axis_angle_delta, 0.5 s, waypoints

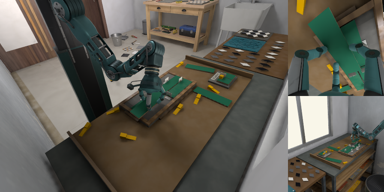R 487 130 91, -5 -1 -100, -64 77 2, 65, tips 0 -36 151, 42 24 153, -32 19 151. Base. Camera 896 -180 563, -64 43 -64, 60 80 -7

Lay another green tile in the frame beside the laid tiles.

position: 0.8 4.6 0.0; rotation: 0.41 0.55 -0.73 0.8; gripper: 5.0; thumb: 0.0 0.4 -0.1; index: -1.7 -1.0 -0.3; middle: 0.8 -0.5 -0.2
base: 0.0 0.0 0.0
